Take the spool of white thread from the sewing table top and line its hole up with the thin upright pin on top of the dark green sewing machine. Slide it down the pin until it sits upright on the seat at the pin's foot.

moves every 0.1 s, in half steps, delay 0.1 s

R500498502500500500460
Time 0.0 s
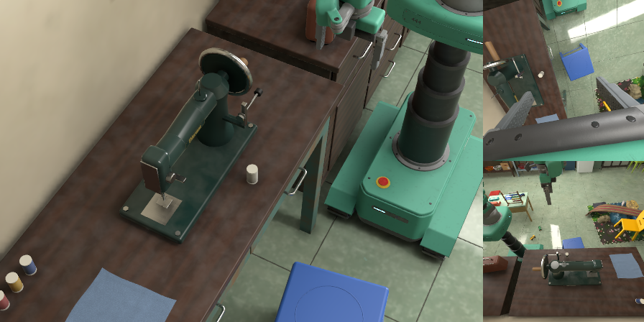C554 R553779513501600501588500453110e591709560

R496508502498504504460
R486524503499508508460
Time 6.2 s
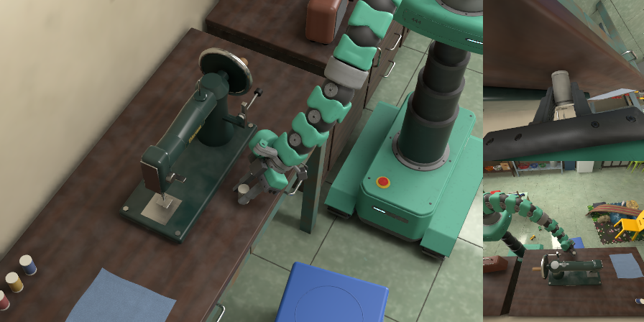C554 R496887498434570475536500407027e566795546

R500476502
R502454500
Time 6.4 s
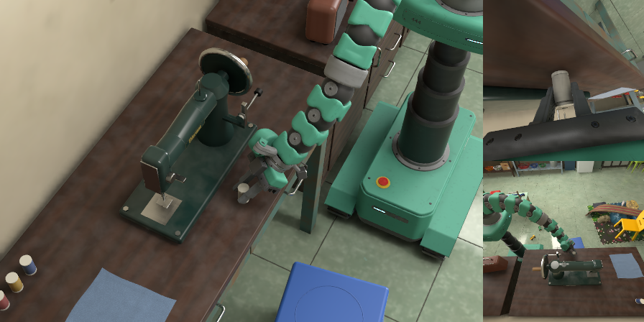C554 R496886499434570474536500407027e566795547

R500430502502500500500
R498412504
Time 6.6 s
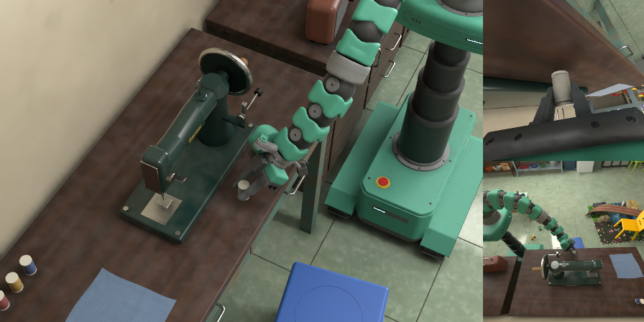C554 R496881498434570474536500407027e568791546

R498396504502498500500
R496388506500496500500
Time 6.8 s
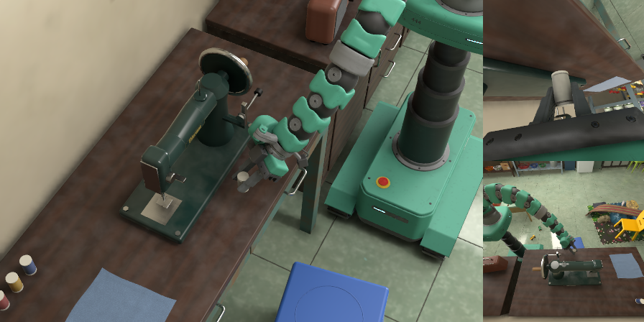C554 R496871499434570474537500407027e570783544

R495386510500496500500
R493390513
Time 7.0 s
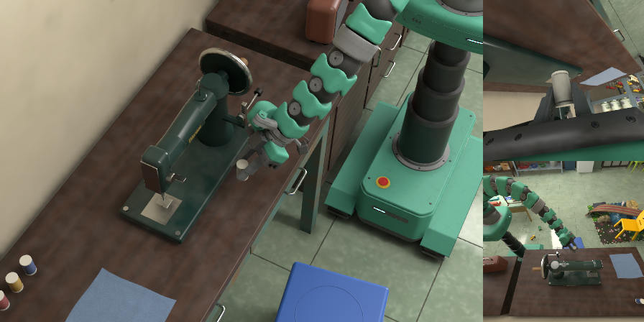C554 R495860499434570473538500408027e572772544

R493390515502496500500
R489396517502496500500
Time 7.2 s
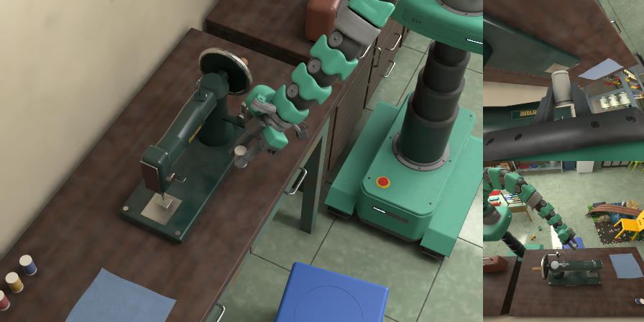C554 R495851500435570472539500408027e572762545

R485392521500496500500
R484396527500496500500
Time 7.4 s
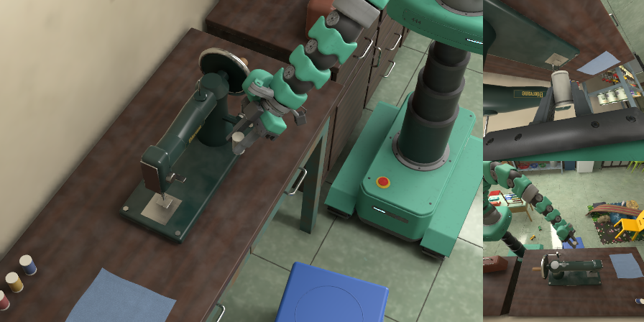C554 R493838502435570471541500409027e571752549

R480396533
R473398540502498500500
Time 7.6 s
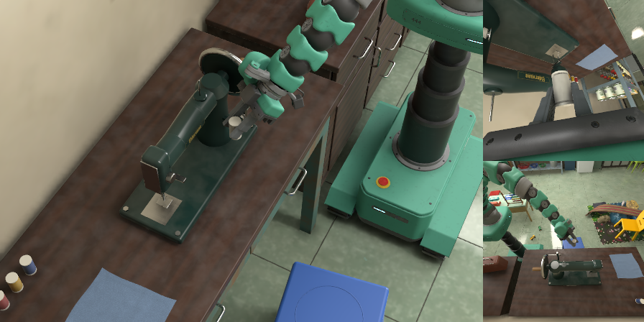C554 R492827505436571469543500410027e570744555

R467406548500496500500
R458418559500496500500
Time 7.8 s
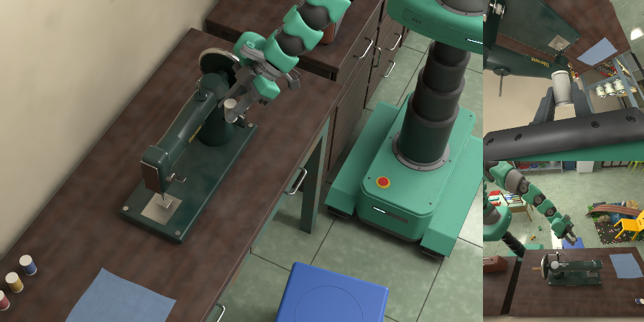C554 R489817509437571469544500410027e568738563

R451430572500496502500
R447456576
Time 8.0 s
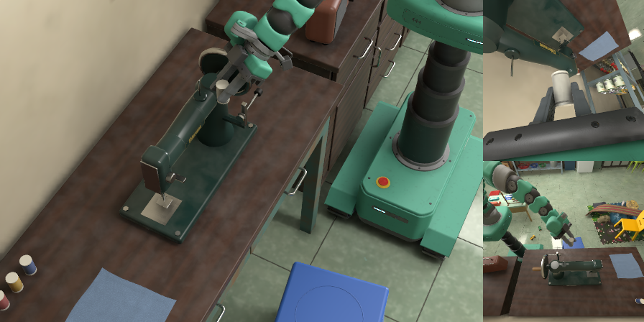C554 R484809515437571467545499411027e566734571

R445484576502498502500
R449504570
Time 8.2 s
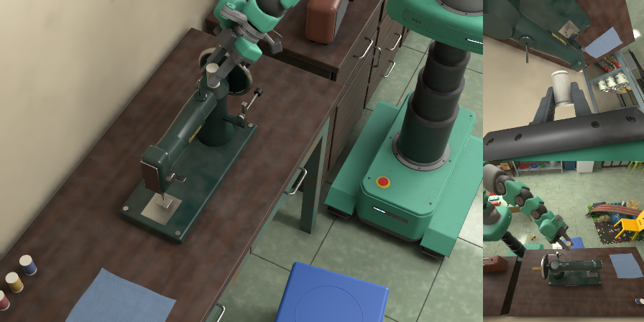C554 R479805523438571467546499411027e563733579

R458520557
R473528540
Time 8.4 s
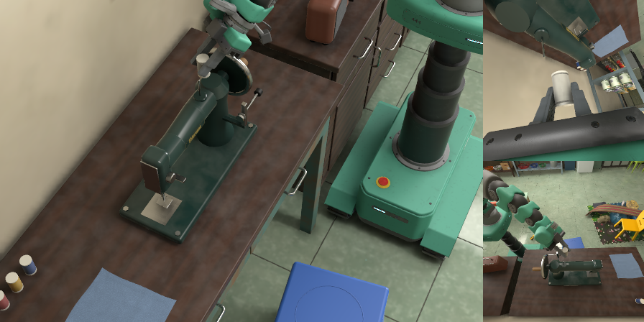C554 R473807530438571467547500412027e560735585

R486530523
R495526510500500500500
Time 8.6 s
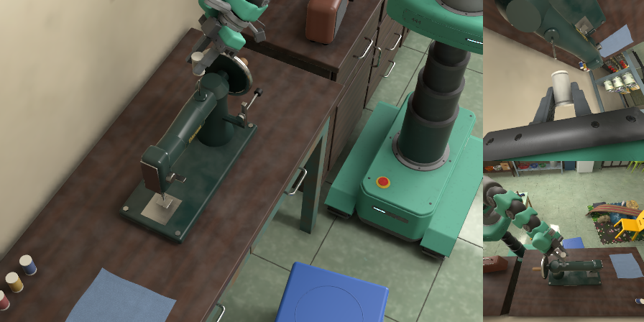C554 R471810534437571467547500412027e557737588

R500518502
R500510500
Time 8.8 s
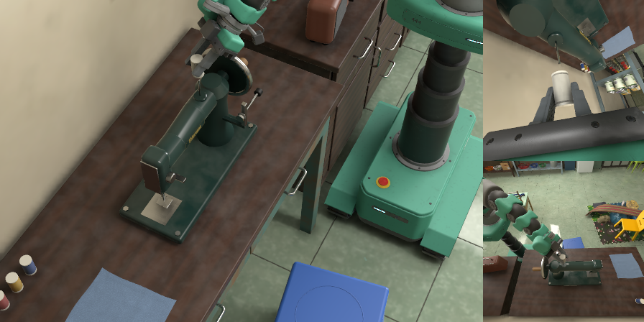C554 R471813534437571467547500412027e556739588

R500504500
hold
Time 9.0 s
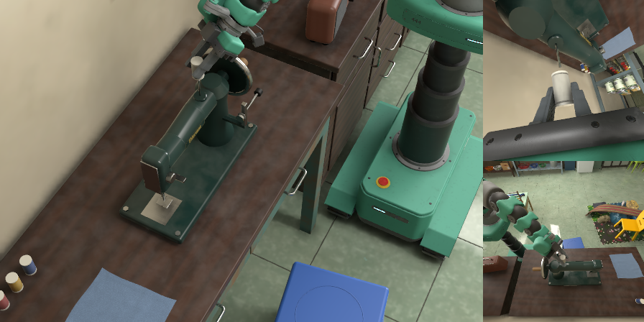C554 R471814534437571467547500412027e556740588

hold
hold
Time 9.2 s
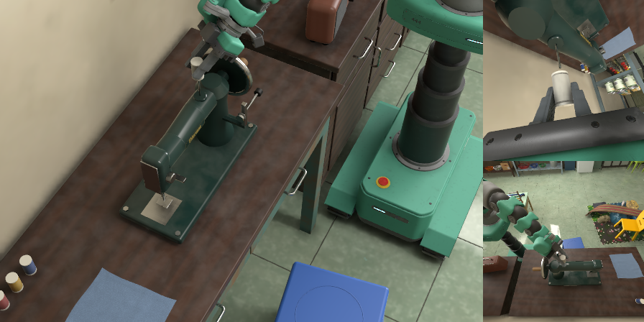C554 R471814534437571467547500412027e556740588

hold
R502500500
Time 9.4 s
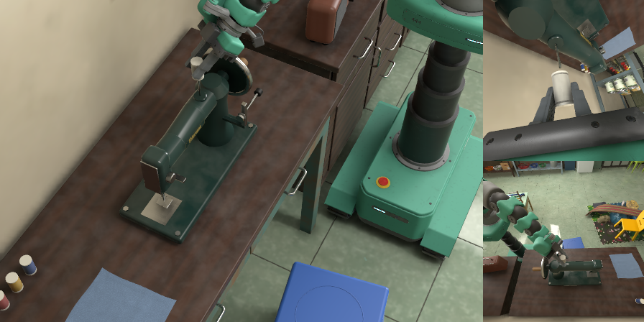C554 R471814534437571467547500412027e556740588

R502502498
R502504498
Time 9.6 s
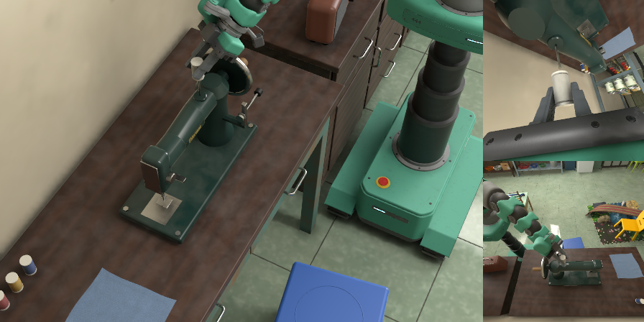C554 R471815534437571467547500412027e556740588

R500504500
R500506502
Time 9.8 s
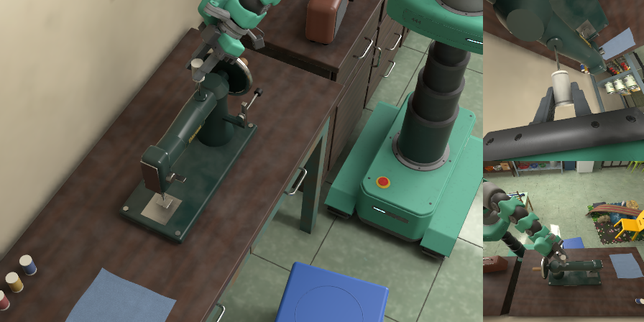C554 R471815534437571467547500412027e556740587

R500508502
R500508502
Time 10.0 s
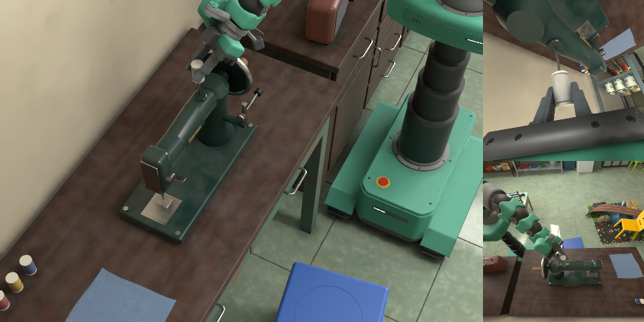C554 R471816534437571467547500412027e556741587

R500508502
R500508502
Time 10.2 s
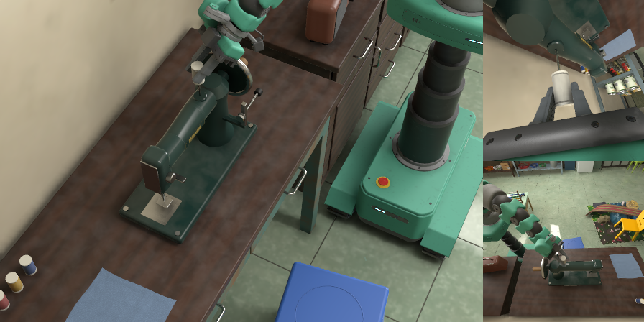C554 R471817534437571467547500412027e555741587

R502506500
hold
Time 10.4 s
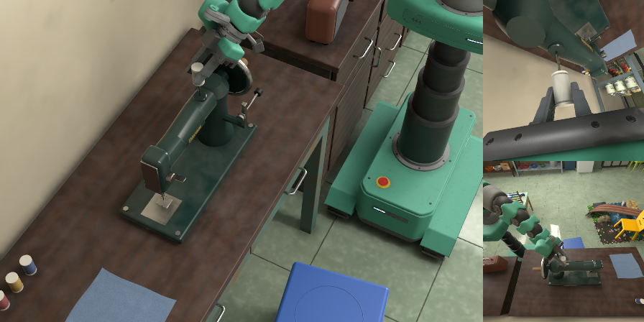C554 R471819534437571467547500412027e555742587

hold
hold
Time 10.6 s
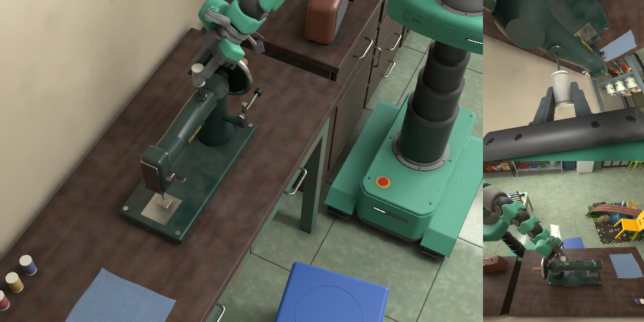C554 R471819534437571467547500412027e555742587

R500510500
R500522500
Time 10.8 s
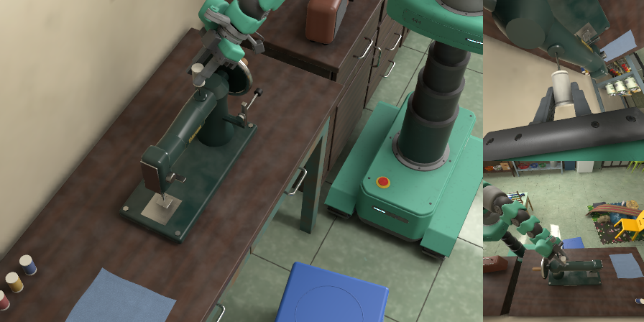C554 R471819534437571467547500412027e555742587

R500534500
R500536502
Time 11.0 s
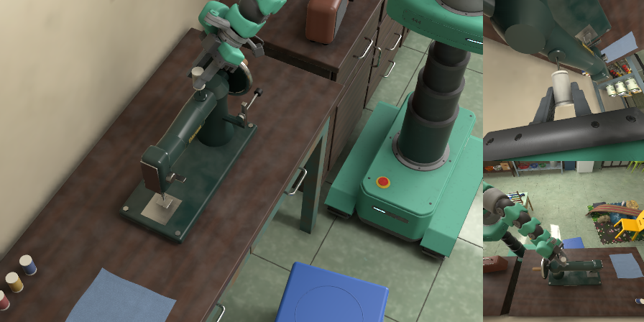C554 R471823534437571467547500412027e554743586

R500536502
R502530502
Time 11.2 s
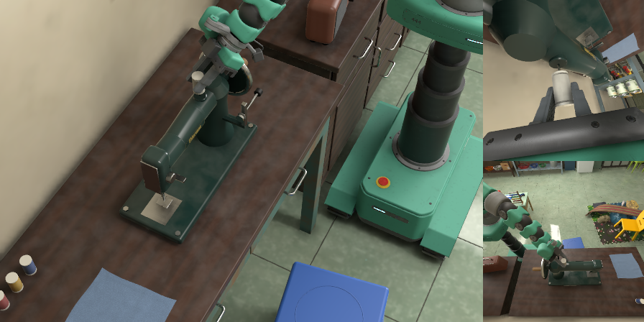C554 R470827534437570467547500412027e553746586

R502520502
R502510502
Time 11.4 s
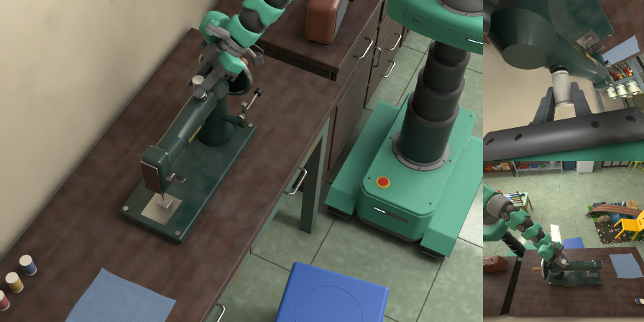C554 R471830534437571467547500412027e552747585

Re503514508
hold
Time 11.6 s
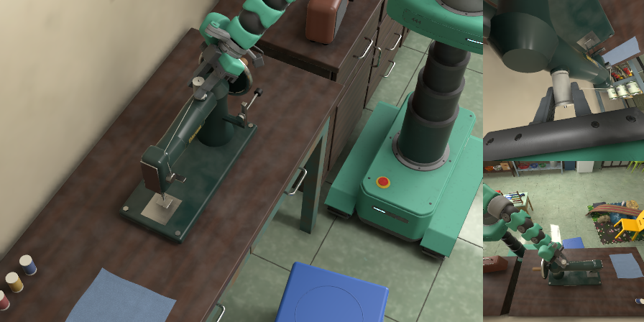C554 R471830534437570467547500412027e552748585

hold
hold
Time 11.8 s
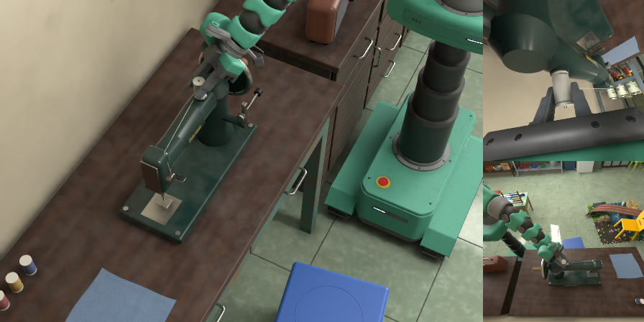C554 R471830534437570467547500412027e552749586

R500500500500500500533
hold
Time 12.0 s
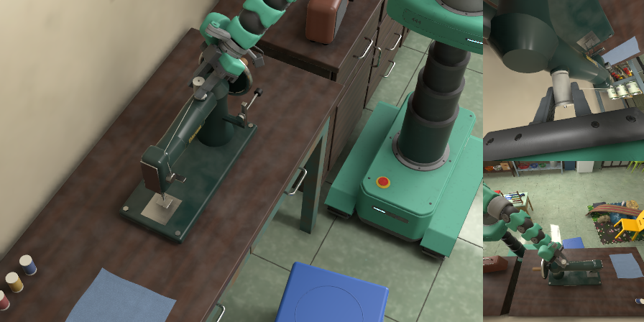C554 R471830534437570467547500412027e552749586

hold
hold
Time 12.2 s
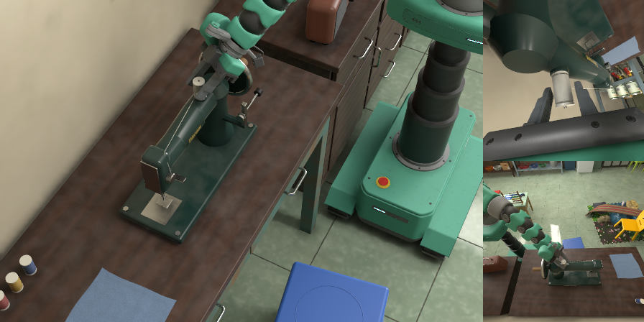C554 R471831534437570467547500412054e552750586

R502496502
R506490506
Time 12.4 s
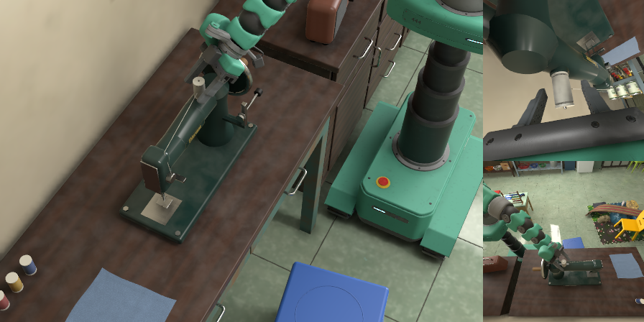C554 R471831534437570467547500412060e552750586

R513482507
R523468512
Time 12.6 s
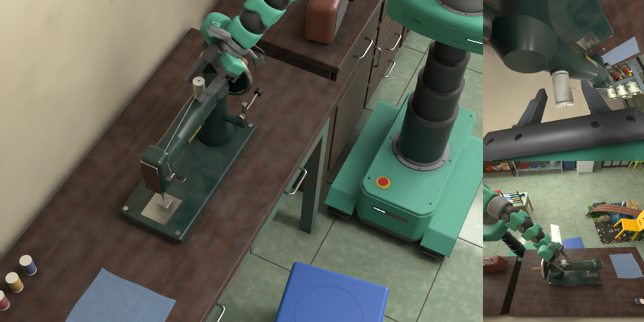C554 R472830534437570467547500412060e553749586

R531456518
R540438525
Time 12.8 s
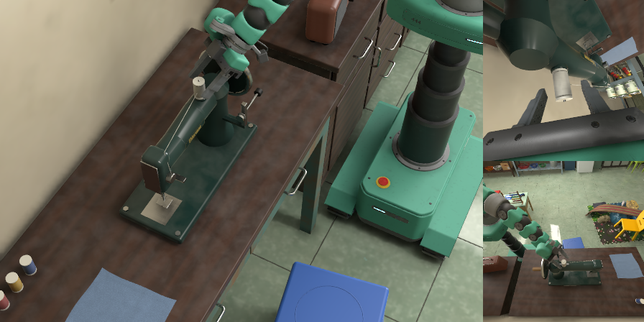C554 R474827535437570467547500412060e554747589

R546428527
R552424526
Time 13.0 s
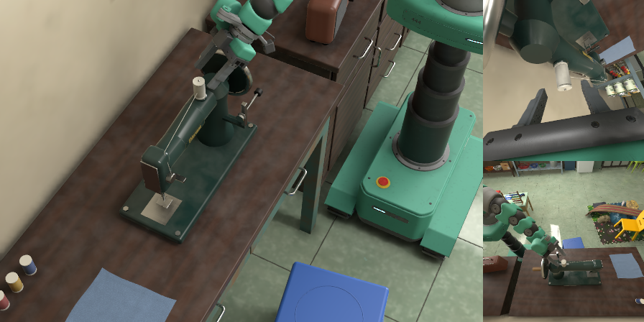C554 R478820538437570467547500412060e557742593

R548426527
R538438521
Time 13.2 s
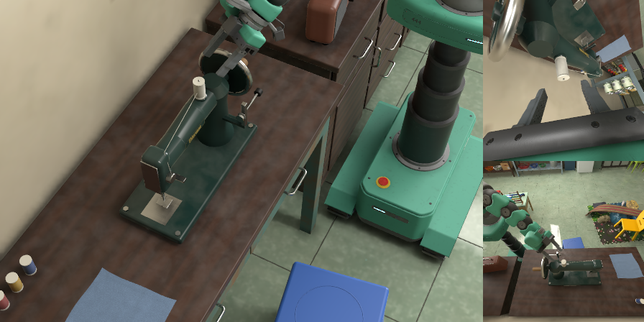C554 R484813541437570467547500412060e561736598

R527456514
R512474505
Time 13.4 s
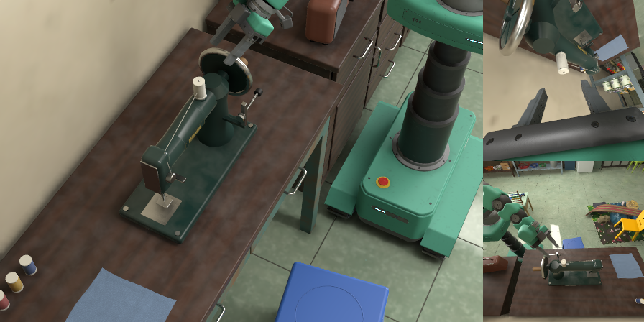C554 R487807543437570467547500412060e565730602

hold
hold
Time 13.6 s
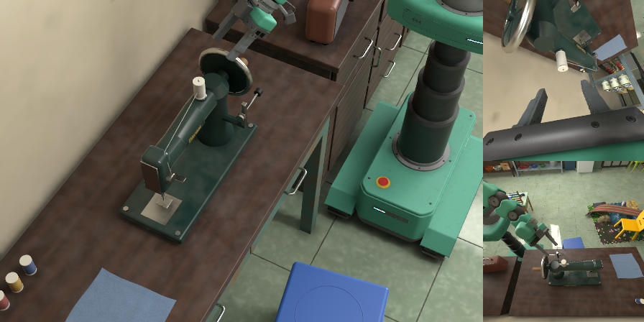C554 R488805543437570467547500412060e566729604

hold
hold
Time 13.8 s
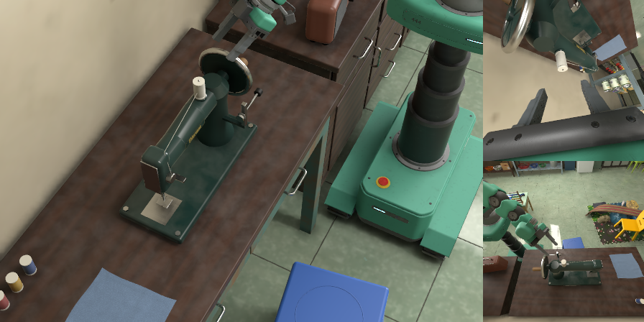C554 R488805543437570467547500412060e566729604

hold
hold
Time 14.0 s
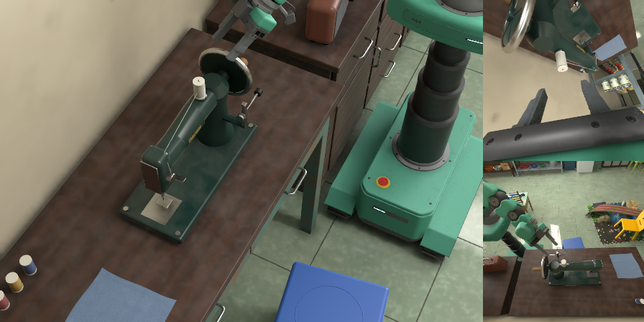C554 R488805543437570467547500412060e566729604

hold
hold
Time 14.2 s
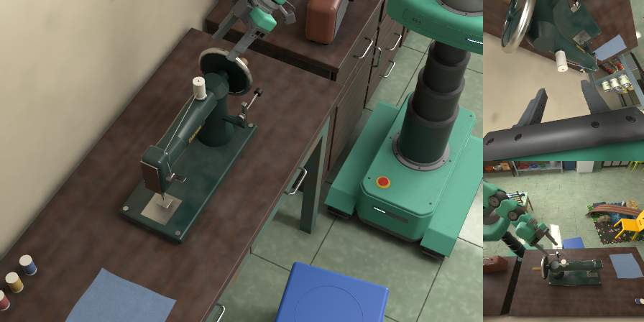C554 R488805543437570467547500412060e566729604

hold
hold
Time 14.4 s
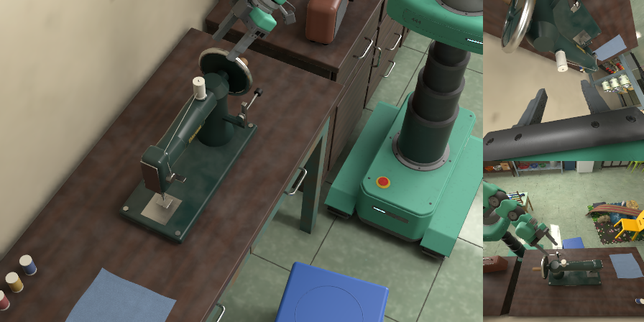C554 R488805543437570467547500412060e566729604

hold
hold
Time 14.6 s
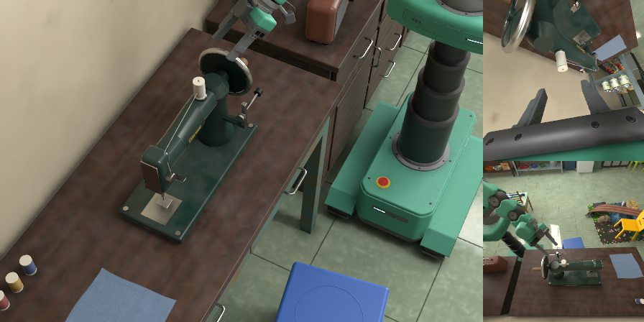C554 R488805543437570467547500412060e566729604

hold
hold
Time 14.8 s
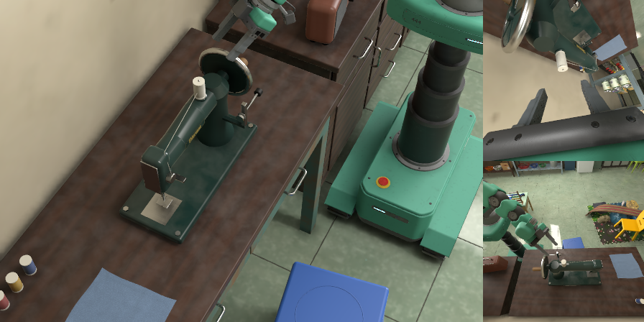C554 R488805543437570467547500412060e566729604

hold
hold
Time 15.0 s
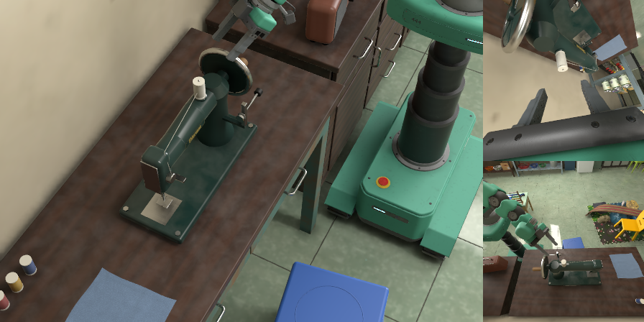C554 R488805543437570467547500412060e566729604

done
